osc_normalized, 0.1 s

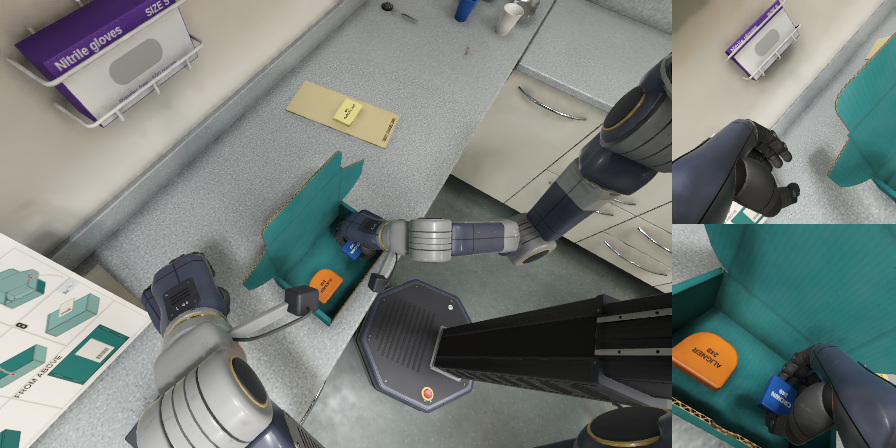R 405 -9 43, 0 -1 -100, 98 -22 0, 39, tips 15 19 124, 21 73 126, 4 73 126, -13 69 122, -27 69 109. L 560 211 254, 15 -9 -98, -85 49 -17, 27, tips 15 -26 124, 21 -68 125, 4 -68 125, -13 -69 122, -27 -71 109. Base. Camera 387 232 694, 11 -39 -91, -91 -40 6

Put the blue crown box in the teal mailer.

[0.001, 0.000, -0.045, 0.000, 0.000, 0.000, 0.49, 0.000, 0.000, 0.000, 0.000, 0.000, 0.000, 0.000, 0.000, 0.000, 0.000, 0.000, 0.000, 0.000, 0.000, 0.000, 0.000, 0.000, 0.000, 0.000, 0.000, 0.000, 0.44, 0.000, 0.000, 0.000, 0.000, 0.000, 0.000, 0.000, 0.000, 0.000, 0.000, 0.000, 0.000, 0.000, 0.000, 0.000, 0.000, 0.000, 0.000]
